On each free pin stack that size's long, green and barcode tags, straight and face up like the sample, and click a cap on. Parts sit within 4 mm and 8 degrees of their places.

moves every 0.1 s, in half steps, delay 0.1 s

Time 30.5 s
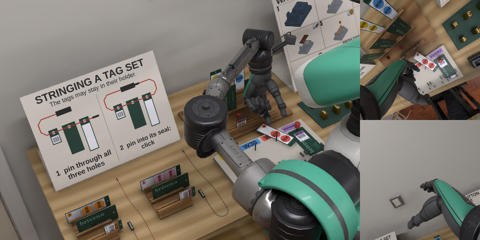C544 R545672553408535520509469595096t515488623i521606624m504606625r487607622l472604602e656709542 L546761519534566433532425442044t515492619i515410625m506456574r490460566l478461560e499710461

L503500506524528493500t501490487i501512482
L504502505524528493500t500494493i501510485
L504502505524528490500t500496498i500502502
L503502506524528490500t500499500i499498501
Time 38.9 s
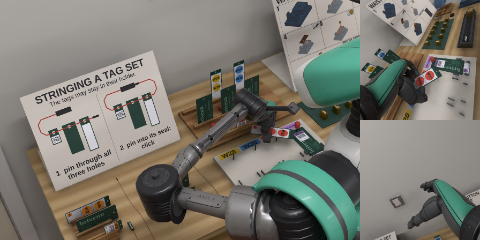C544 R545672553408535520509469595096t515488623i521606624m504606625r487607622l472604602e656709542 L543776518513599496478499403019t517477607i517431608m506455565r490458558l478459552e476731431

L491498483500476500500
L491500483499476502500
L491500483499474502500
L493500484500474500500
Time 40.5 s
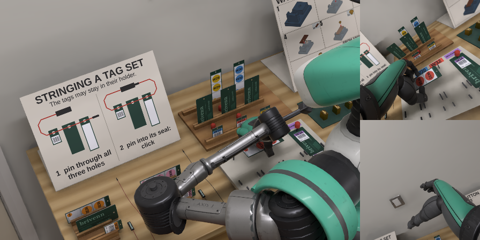C544 R545672554408535520509469595096t515488623i521606624m504606625r487607622l472604602e656709542 L535776505511599506551500414018t517476606i517432608m506455565r490458557l478459552e476735427

L492500486499474502500t500497499i501505498
L492500486499474502500t500499501i499498501m500500506r500502505l500501504
L493502487500476500500i499497501
L496502491500486500500m500500506
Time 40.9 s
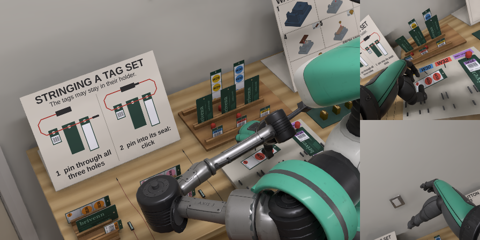C544 R545672554408535520509469595096t515488623i521606624m504606625r487607622l472604602e656709542 L534776502509599508566500425014t517474606i517433608m506455569r490459561l478460555e477736429

Li500499500m500501505r500500502l500500502
Lr500500502
Lt500501500i500499500r500500502l500500502
L511498513498500503500t499507500i499493500r500500502
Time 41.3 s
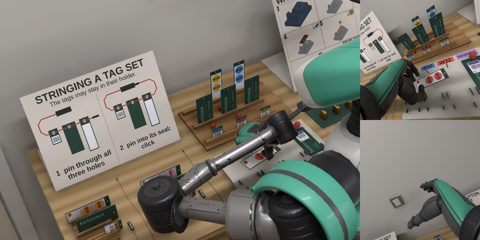C544 R545672553408535520509469595096t515488623i521606624m504606625r487607622l472604602e656709542 L533776501509599508568500426015t517474606i517432608m506456574r490459564l478460557e477737429

L525496530492500510500t499508500i499492500r500500502
L535496540489500512500i499494500r500500502l501500501
L537496544489500512500
L526496531492516510500
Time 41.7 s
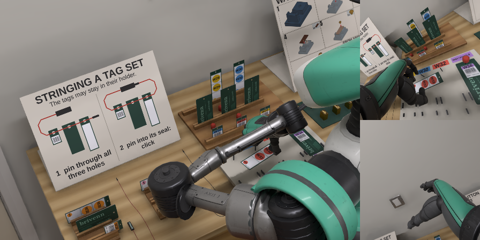C544 R545672554408535520509470595096t515488623i521606624m504606625r487607622l472604602e656709542 L539776508502600502568500426026t516482606i516424608m506456574r490460566l479460559e484736442

L512498511497540505500l500501501e489480496
L500500500500562500500e462476458
L497500496501578498500
L499498497501588498500
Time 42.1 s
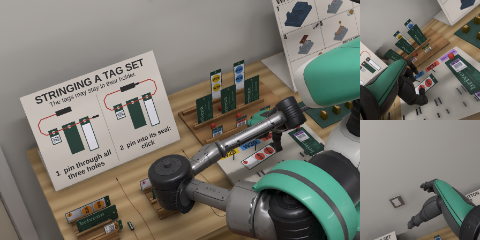C544 R545672553408535520509469595096t515488623i521606624m504606625r487607622l472604602e656709542 L540776510500600499534499406026t516482606i516424608m506456574r490460566l478461560e479732437

L501498498501594498500
L500498500501598498500e468474446
L498498499501598498500
L498496499502596497500
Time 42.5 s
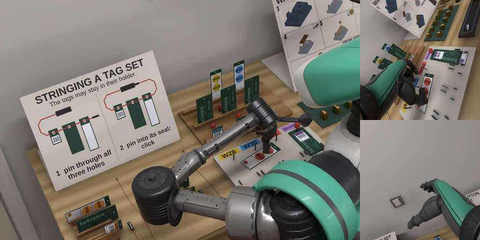C544 R545672553408535520509469595096t515488623i521606624m504606625r487607622l472604602e656709542 L541776510499600498467498406026t516482606i516424608m506456574r490460566l478461560e473727427

L497496501502596497500
L496498503502596497500
L499498502502598497500
L500498500501598498500
